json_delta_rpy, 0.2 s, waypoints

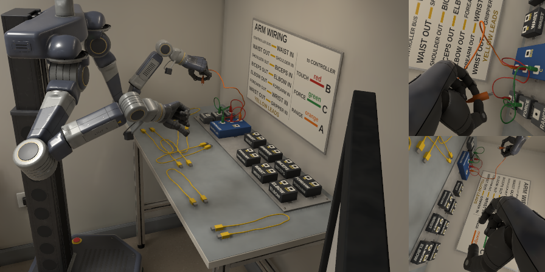R 460 -237 1053, 85 0 -53, 0 100 0, 23, tips 16 20 106, 16 74 107, 7 43 74, -10 40 66, -22 39 60. L 524 350 1030, 37 44 -82, -91 34 -23, 1, tips 18 -34 107, 19 -55 109, 7 -45 62, -10 -43 56, -22 -42 51. Base. Camera 442 -1502 1637, 4 90 -43, 100 -3 3

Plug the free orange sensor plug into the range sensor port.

{"right": {"position": {"x": 0.4, "y": -0.3, "z": -0.3}, "grip": 0.25, "thumb": {"thumb_x": -0.1, "thumb_y": 0.0, "thumb_z": -0.1}, "index": {"index_x": -0.2, "index_y": -0.1, "index_z": 0.0}, "middle": {"middle_x": 0.0, "middle_y": 0.1, "middle_z": -0.6}, "ring": {"ring_x": -0.1, "ring_y": 0.0, "ring_z": 0.0}, "little": {"little_x": 0.2, "little_y": 0.0, "little_z": 0.1}}, "left": {"position": {"x": 16.9, "y": 33.5, "z": -5.0}, "rotation": {"roll": 8.8, "pitch": -2.4, "yaw": 7.3}, "grip": 0.00, "thumb": {"thumb_x": 2.0, "thumb_y": -15.0, "thumb_z": -9.0}, "index": {"index_x": 3.0, "index_y": 15.0, "index_z": -10.0}, "middle": {"middle_x": 0.0, "middle_y": 0.7, "middle_z": 0.5}, "ring": {"ring_x": -0.4, "ring_y": 0.4, "ring_z": 0.0}, "little": {"little_x": 0.7, "little_y": 0.8, "little_z": 0.6}}}
